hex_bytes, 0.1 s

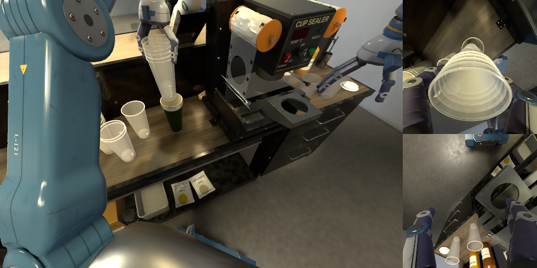R 425 286 391, 1 100 2, -93 0 37, 126, tips 0 -75 146, 12 74 147, -12 74 147. L -138 245 537, -6 99 -9, 91 1 -42, 85, tips 0 53 146, 12 -49 147, -12 -49 147. Camera 608, -1 77 64, 100 1 0

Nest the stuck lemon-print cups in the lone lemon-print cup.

80080080080080080000080080080080080080080080080076873B8098008008007148008157FB800800800800800800
